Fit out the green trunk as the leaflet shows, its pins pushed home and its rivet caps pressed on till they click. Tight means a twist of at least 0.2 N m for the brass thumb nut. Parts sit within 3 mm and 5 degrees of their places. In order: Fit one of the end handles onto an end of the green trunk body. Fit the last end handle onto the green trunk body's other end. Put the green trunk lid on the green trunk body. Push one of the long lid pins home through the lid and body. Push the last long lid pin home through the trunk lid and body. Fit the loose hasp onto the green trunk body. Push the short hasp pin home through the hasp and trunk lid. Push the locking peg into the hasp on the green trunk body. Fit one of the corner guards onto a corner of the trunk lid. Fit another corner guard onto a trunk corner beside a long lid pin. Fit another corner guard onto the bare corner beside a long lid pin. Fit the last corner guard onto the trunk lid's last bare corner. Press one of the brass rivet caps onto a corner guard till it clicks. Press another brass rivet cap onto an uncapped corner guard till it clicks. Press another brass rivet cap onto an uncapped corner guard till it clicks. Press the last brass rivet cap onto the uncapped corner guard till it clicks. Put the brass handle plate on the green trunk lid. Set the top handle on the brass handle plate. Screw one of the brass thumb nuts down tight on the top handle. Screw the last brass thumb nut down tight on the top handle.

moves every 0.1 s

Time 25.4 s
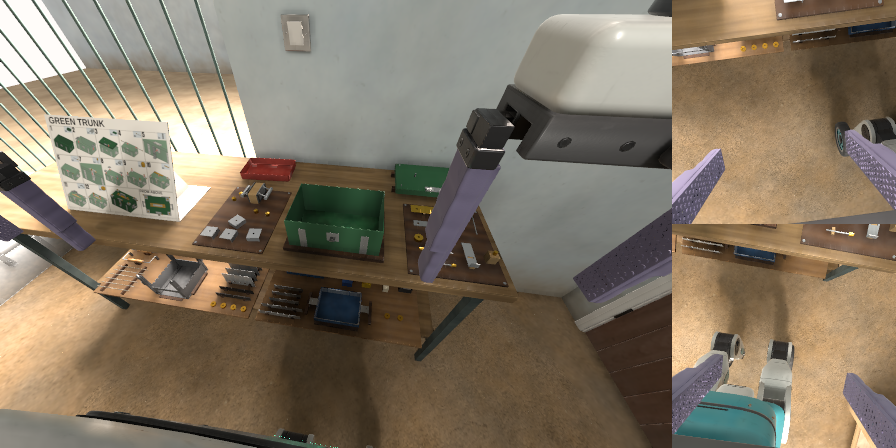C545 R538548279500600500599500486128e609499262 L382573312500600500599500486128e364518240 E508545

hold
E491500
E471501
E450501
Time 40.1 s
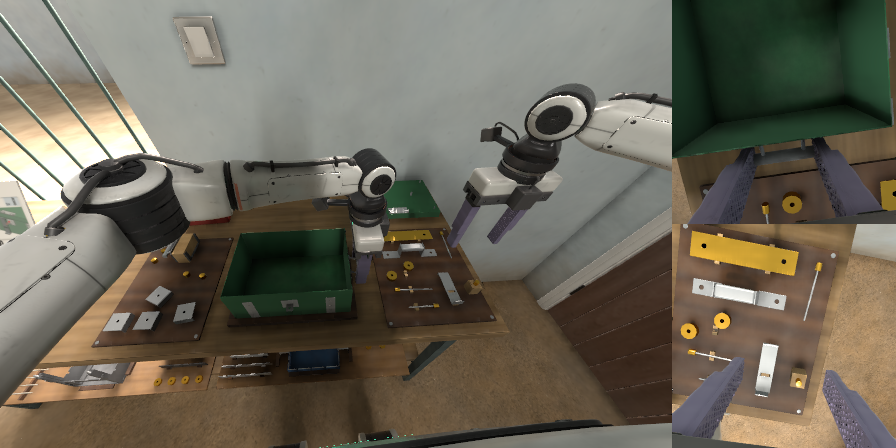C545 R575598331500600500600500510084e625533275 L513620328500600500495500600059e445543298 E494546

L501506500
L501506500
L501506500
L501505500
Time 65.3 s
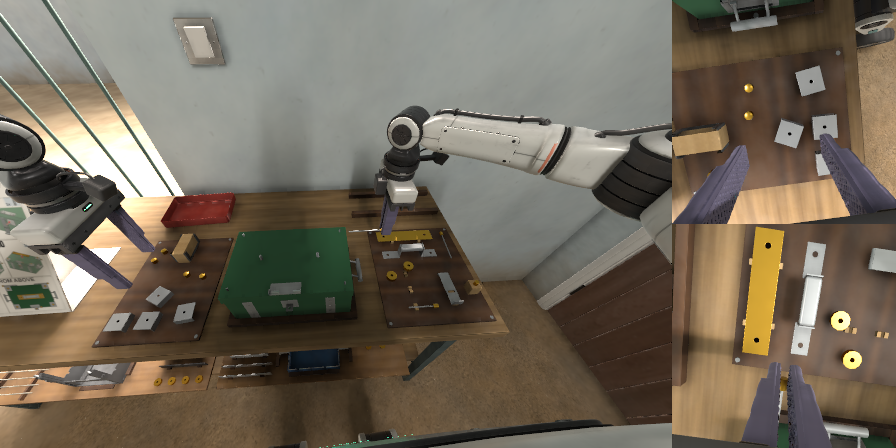C545 R532612351500600500505500400008e590538304 L398601317500600500506500400076e367539249 E494546

R494500500500501500500
R494500500
R495500500
R495500500
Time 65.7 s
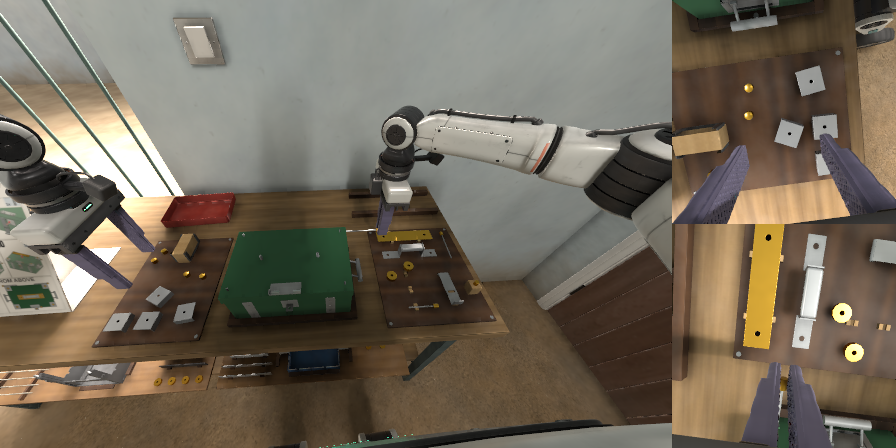C545 R529612351500600500504500400008e588538305 L398601317500600500506500400076e367539248 E494546

R494500499
R494500499
R494500500
R495499500
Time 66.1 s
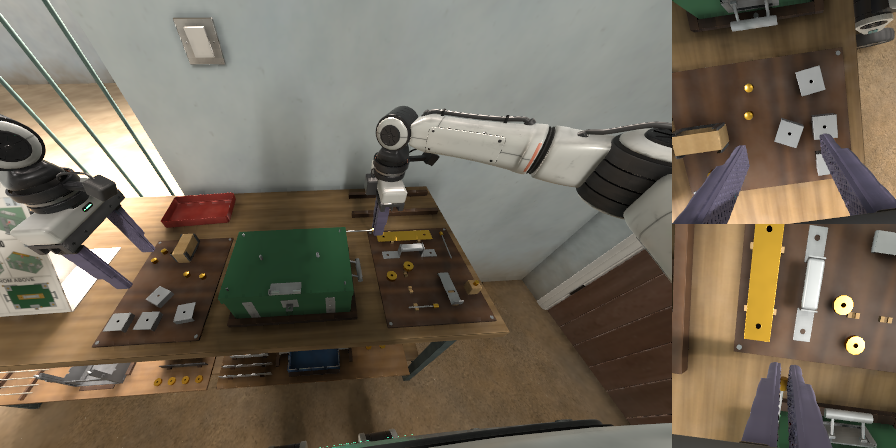C545 R527612351500600500504500400008e586538306 L398601317500600500506500400076e367539248 E494546

R495500500
R494500500
R494500500
R495500499
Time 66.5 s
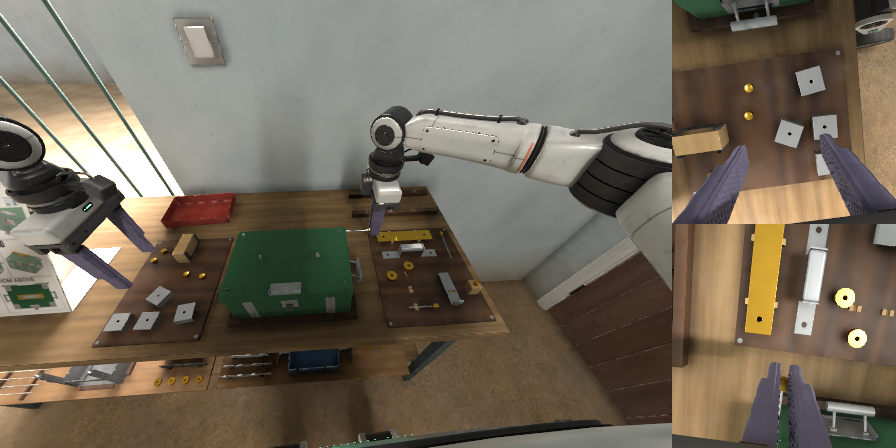C545 R524612351500600500504500400008e585538306 L398601317500600500506500400076e367539248 E494546

R495500499
R494500500
R494500500
R494500499
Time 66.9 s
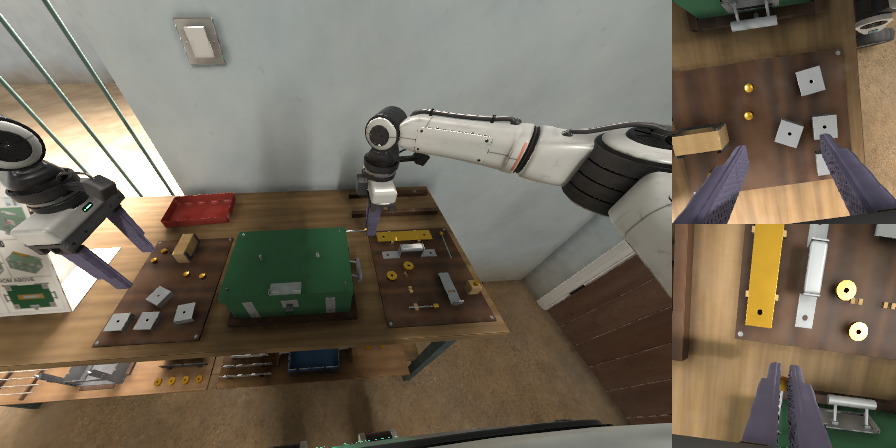C545 R522612351500600500505500400008e583539307 L398601317500600500506500400076e367539248 E494546

R495500499
R495500500
R495500500
R494500500
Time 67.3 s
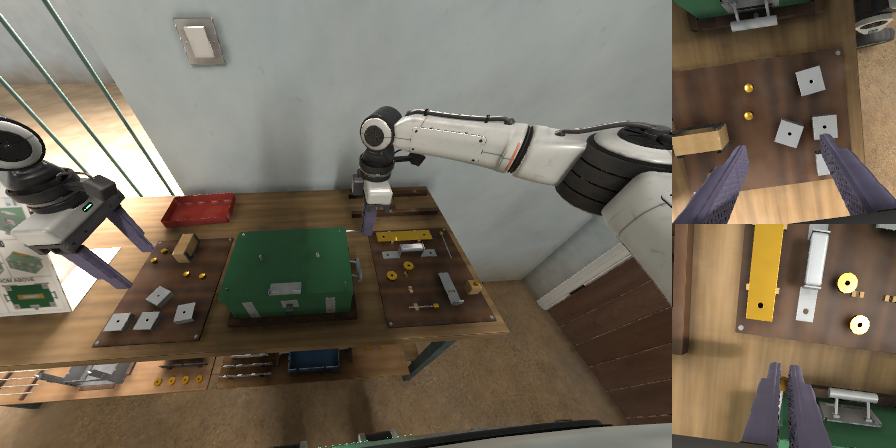C545 R520612351500600500504500400008e581539307 L398601317500600500506500400076e367539249 E494546

R494500500
R494500499
R495500499
R495500500
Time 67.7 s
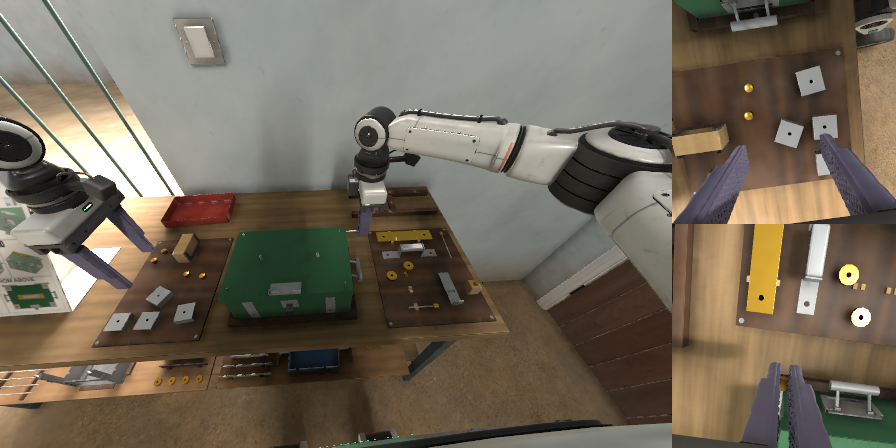C545 R517612351500600500504500400008e579539308 L398601317500600500506500400076e367539249 E494546

R494500500
R494500499
R495500500
R495500500
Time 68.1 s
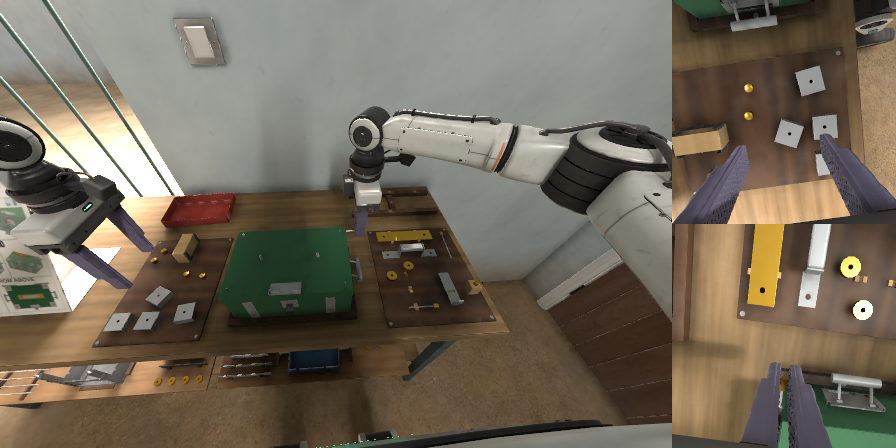C545 R515612351500600500504500400008e577539308 L398601317500600500506500400076e367539249 E494546

R495500500
R494500499
R494500499
R494500500
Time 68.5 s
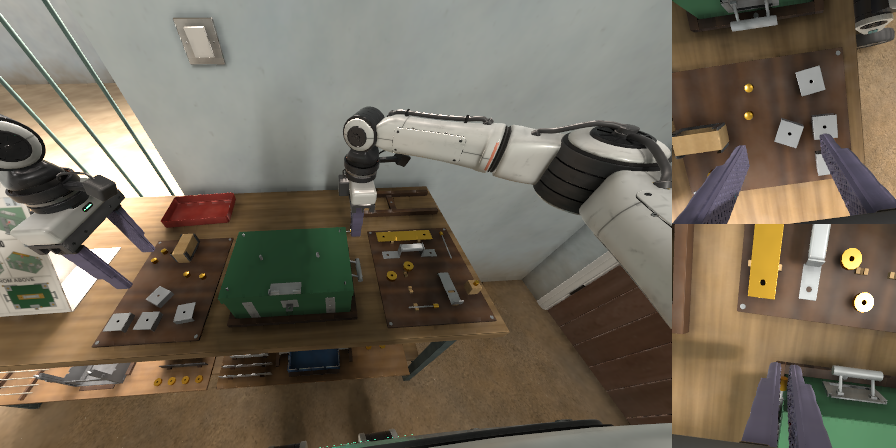C545 R512612350500600500504500400008e575539309 L398601317500600500506500400076e367539249 E494546

R495500500
R495500500
R494500500
R494500499e495496501 Le500501500
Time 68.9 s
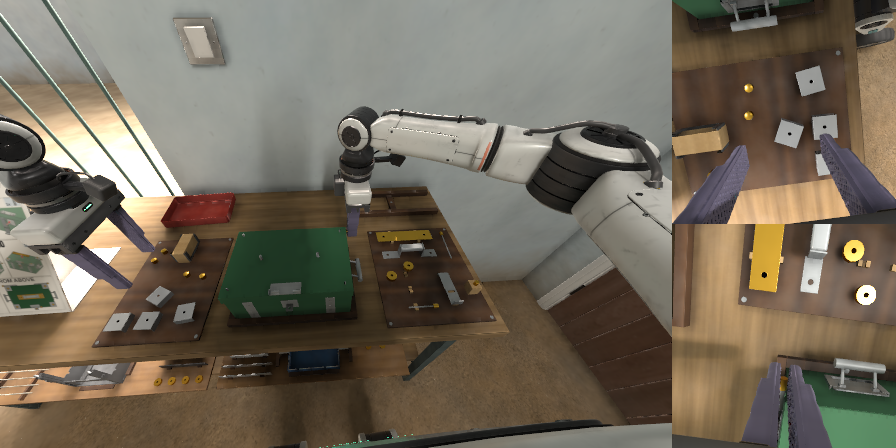C545 R510612350500600500504500400008e573539309 L398601317500600500506500400076e367539249 E494546

R496500499
hold
hold
R498500500
R500500500500500501514
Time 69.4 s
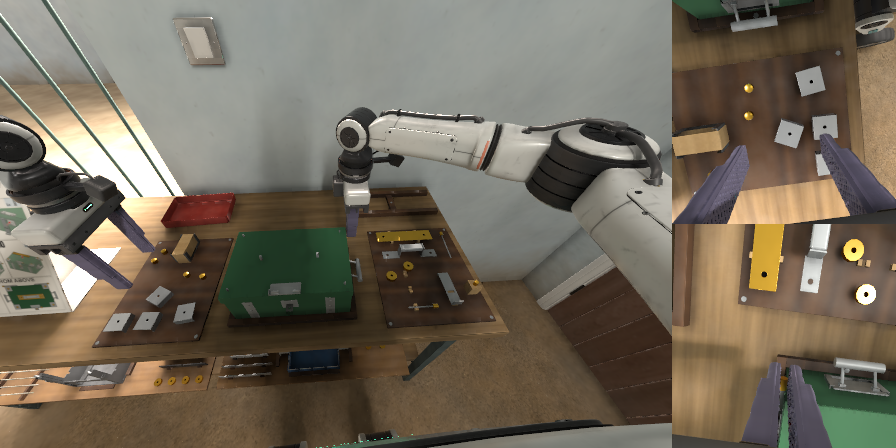C545 R510612350501600500504500400008e572538309 L398601317500600500506500400076e367539249 E494546

hold
hold
hold
R501499500
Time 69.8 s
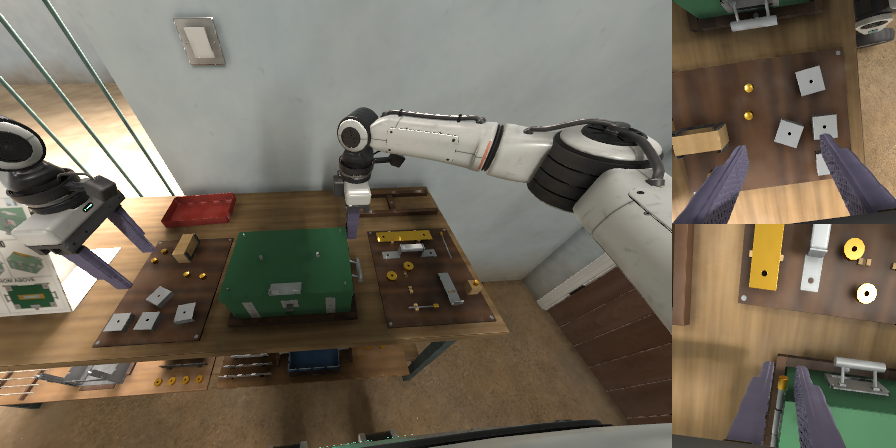C545 R510612350500600500504500400022e573539309 L398601317500600500506500400076e367539249 E494546

R507493501
R515487502500497500500
R531491506500491500500
R545501511499483500500
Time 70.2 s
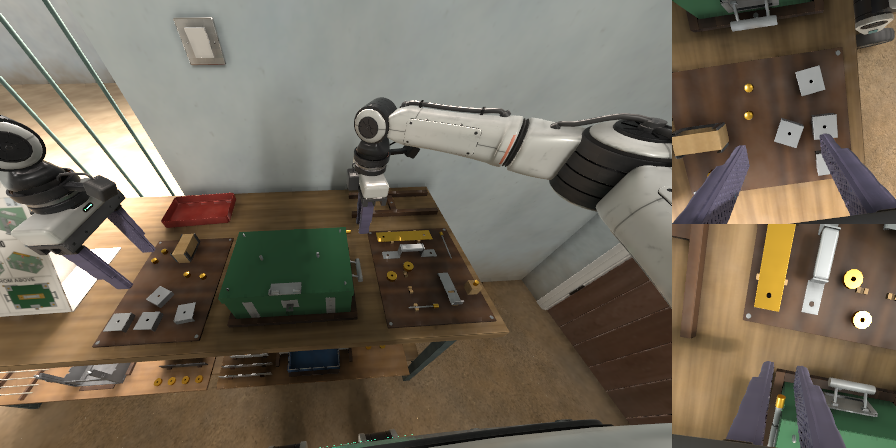C545 R520609352500600500514500401022e579537308 L398601317500600500506500400076e367539249 E494546

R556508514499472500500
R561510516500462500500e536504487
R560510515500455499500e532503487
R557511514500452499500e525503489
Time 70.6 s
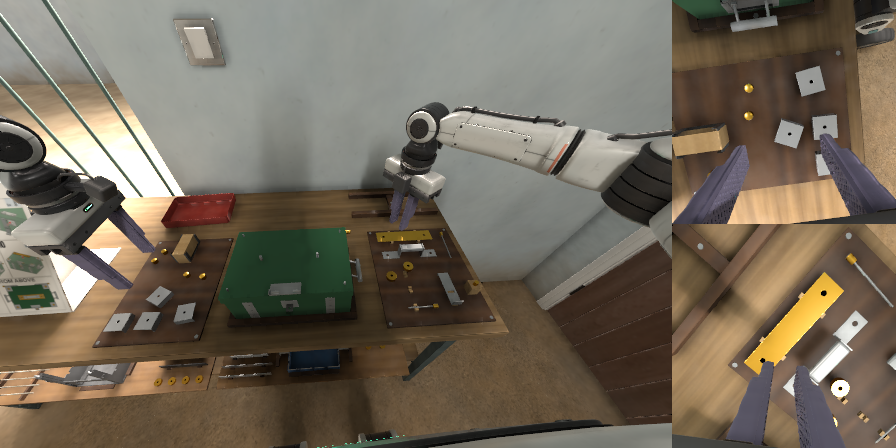C545 R545613358500600500567500425022e593539303 L398601317500600500506500400076e367539249 E494546

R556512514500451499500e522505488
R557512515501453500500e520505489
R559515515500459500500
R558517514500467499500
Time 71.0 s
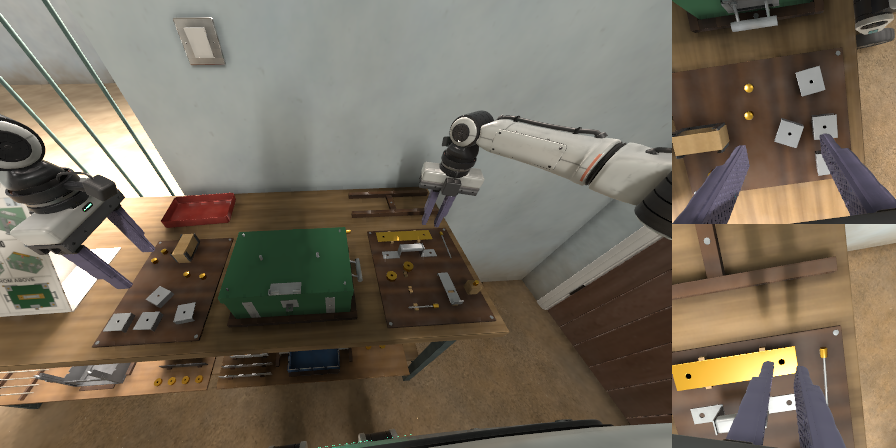C545 R570619365499600499598501481022e602542298 L398601317500600500506500400076e367539249 E494546

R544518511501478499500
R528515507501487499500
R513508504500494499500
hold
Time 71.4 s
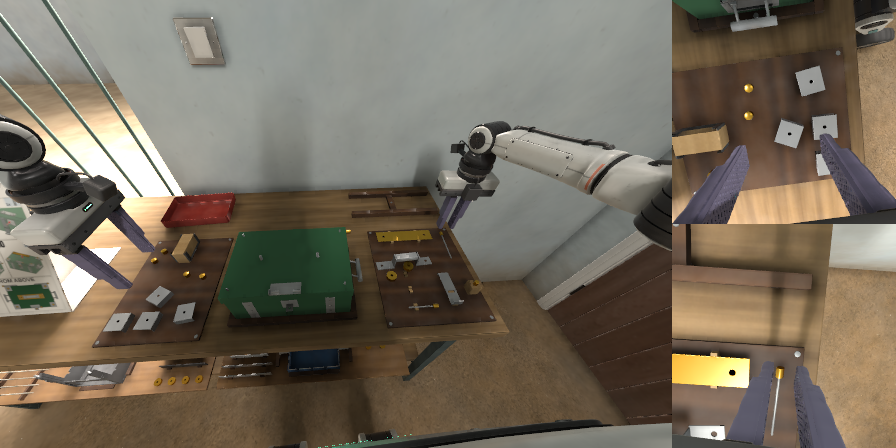C545 R581624367500600499600500498022e603545297 L398601317500600500506500400076e367539248 E494546

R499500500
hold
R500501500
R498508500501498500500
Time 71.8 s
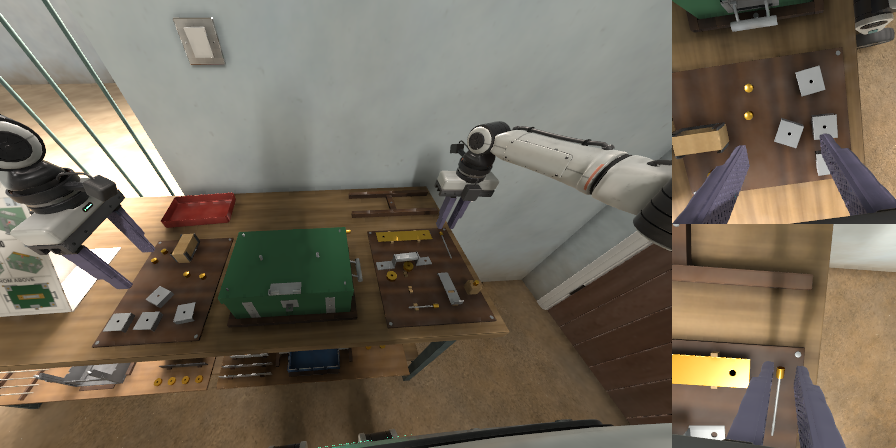C545 R581624367500600500600500498022e603545297 L398601317500600500506500400076e367539249 E494546

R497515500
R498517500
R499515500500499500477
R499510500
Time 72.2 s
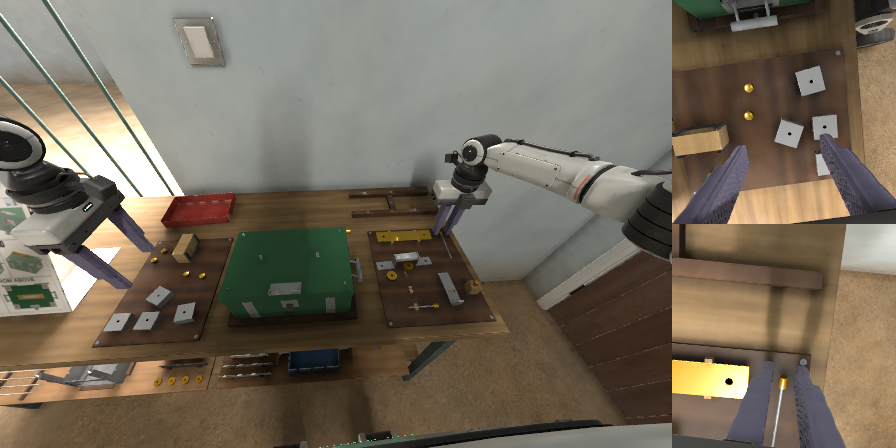C545 R580631367500600500600500500022e602548297 L398601317500600500506500400076e367539248 E494546

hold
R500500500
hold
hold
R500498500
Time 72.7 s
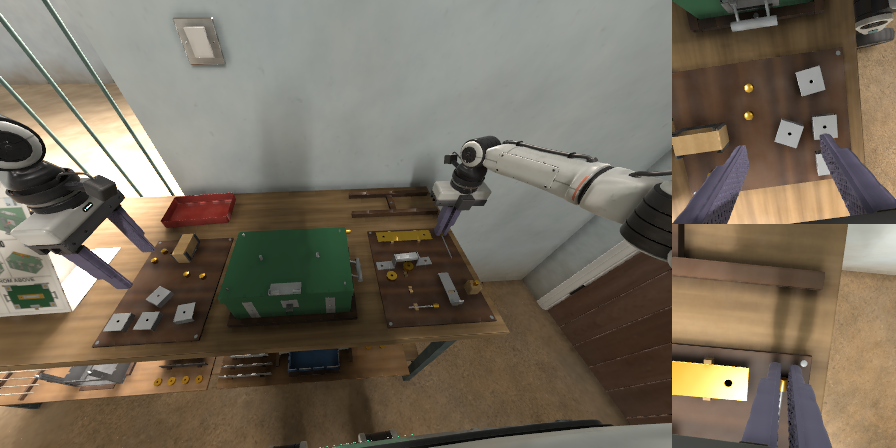C545 R580631367500600500600500500008e602548297 L398601317500600500506500400076e367539249 E494546

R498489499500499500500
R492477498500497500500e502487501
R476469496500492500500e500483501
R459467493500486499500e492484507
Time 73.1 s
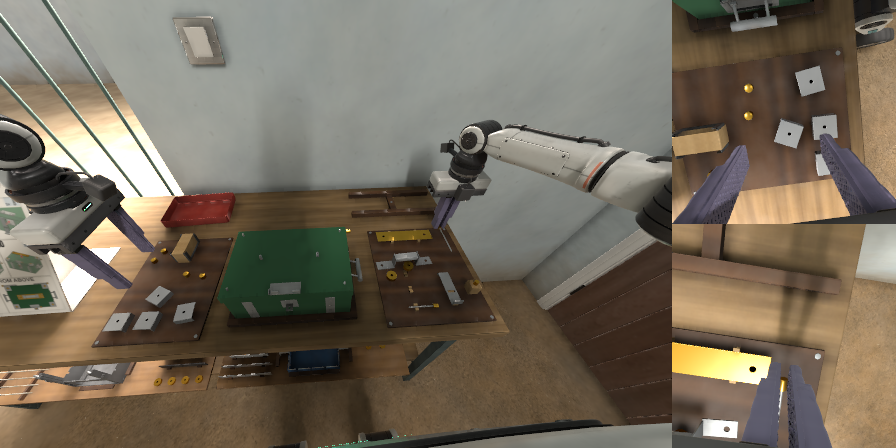C545 R573621366500600501600500509008e603544297 L398600317500600500506500400076e367539249 E494546

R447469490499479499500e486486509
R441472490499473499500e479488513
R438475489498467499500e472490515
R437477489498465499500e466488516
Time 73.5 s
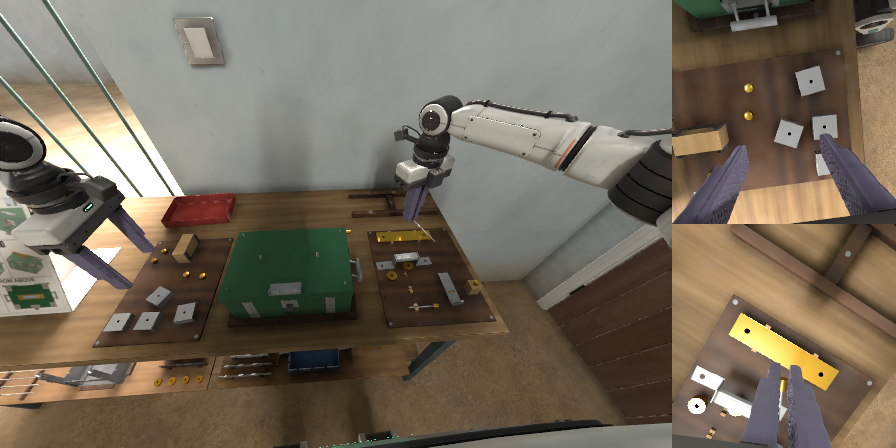C545 R547609362502600500586498551008e594539302 L398601317500600500506500400076e367539249 E494546

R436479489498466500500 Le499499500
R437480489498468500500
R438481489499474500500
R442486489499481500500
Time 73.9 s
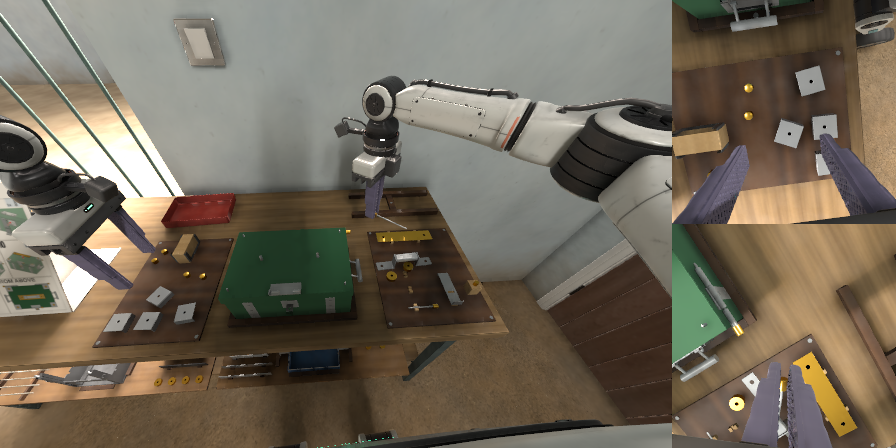C545 R520601357503600499557499582008e577534308 L398601317500600500506500400076e367539249 E494546

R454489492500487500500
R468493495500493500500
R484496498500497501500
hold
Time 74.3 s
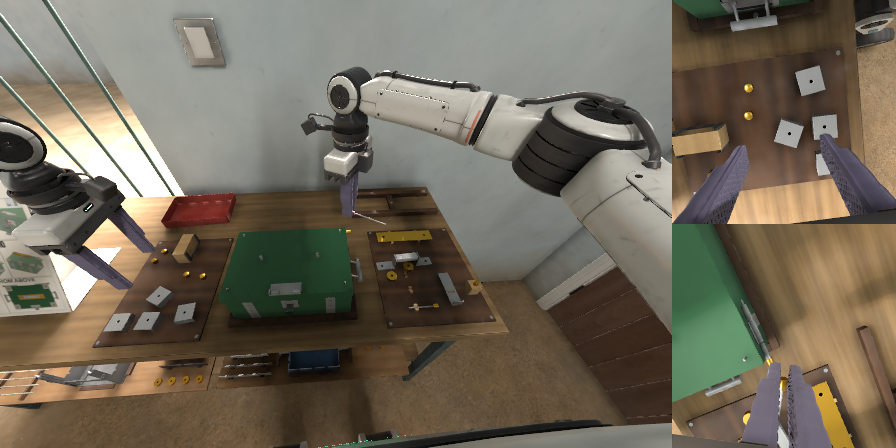C545 R508598355503600498548500588008e565533310 L398601317500600500506500400076e367539249 E494546

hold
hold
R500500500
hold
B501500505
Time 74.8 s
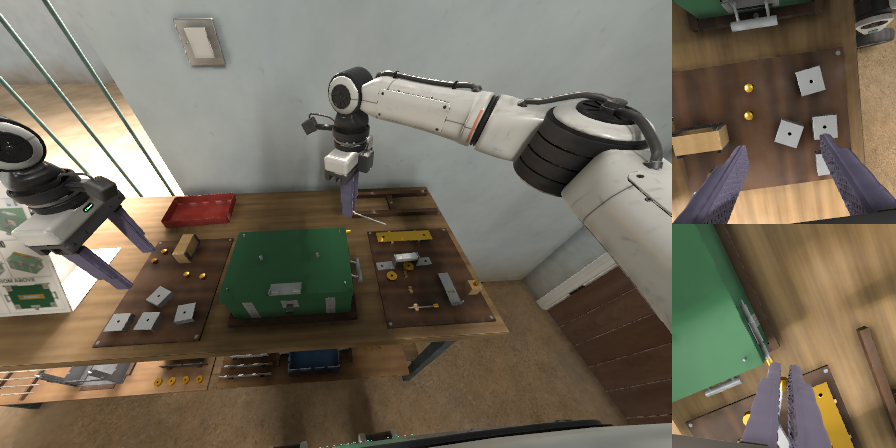C545 R508598355503600498548500588008e566533310 L398601317500600500506500400076e367539249 E494546

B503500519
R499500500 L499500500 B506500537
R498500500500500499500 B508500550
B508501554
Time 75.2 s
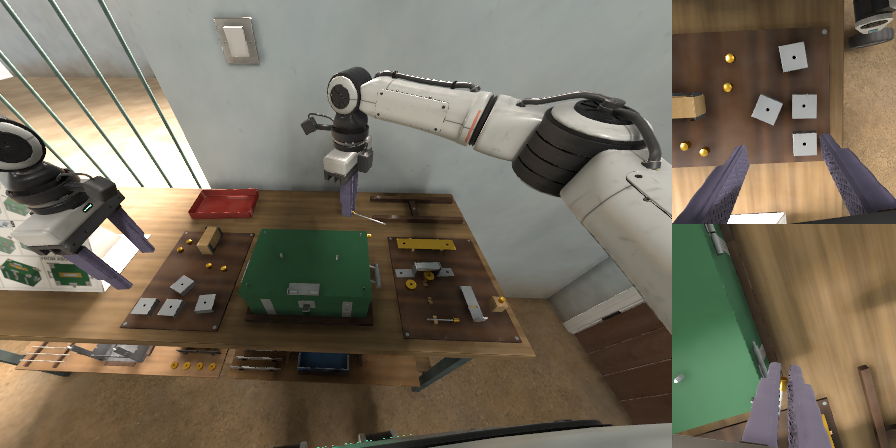C546 R508599355503600498548500588008e567533308 L397601317500600500506500400076e368539251 E494546

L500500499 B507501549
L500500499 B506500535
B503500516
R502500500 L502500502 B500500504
